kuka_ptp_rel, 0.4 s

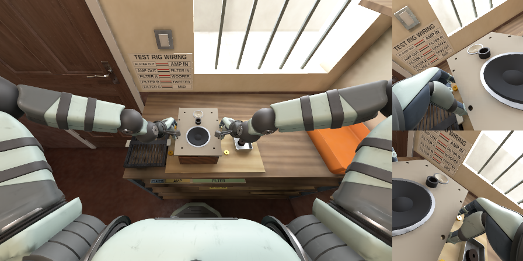R joints 132 31 41 132 36 30 5, 466 -108 140, 7 28 -96, 100 -5 5, 34, tips 6 8 106, 10 71 108, 6 37 55, -8 35 49. L joints 128 32 43 130 34 31 4, 469 88 136, 6 -36 -93, -100 -6 -5, 40, tips 4 -5 105, 9 -77 106, 5 -37 55, -8 -35 49. Torso joints 754. Base. Head 0 55. Camera 128 0 636, 57 0 -82, 0 -100 0

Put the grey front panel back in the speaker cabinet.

R: PTP_REL {A1 -0.47, A2 0.42, A3 -0.23, A4 -0.81, A5 -0.54, A6 -1.00, A7 -0.87}
R: GRIP(27.5)
R: SET_thumb({thumb_x 0.1, thumb_y -4.0, thumb_z -0.5})
R: SET_index({index_x -0.4, index_y 2.8, index_z -0.4})
R: SET_middle({middle_x 0.0, middle_y 1.0, middle_z -0.8})
R: SET_ring({ring_x 0.2, ring_y 1.0, ring_z -1.0})
L: PTP_REL {A1 -0.40, A2 -0.21, A3 0.07, A4 -0.74, A5 -0.16, A6 -1.17, A7 0.12}
L: GRIP(48.4)
L: SET_thumb({thumb_x -0.1, thumb_y 1.0, thumb_z -0.4})
L: SET_index({index_x -0.2, index_y -1.9, index_z -1.1})
L: SET_middle({middle_x 0.0, middle_y -0.1, middle_z 1.8})
L: SET_ring({ring_x 0.0, ring_y 1.0, ring_z 2.0})
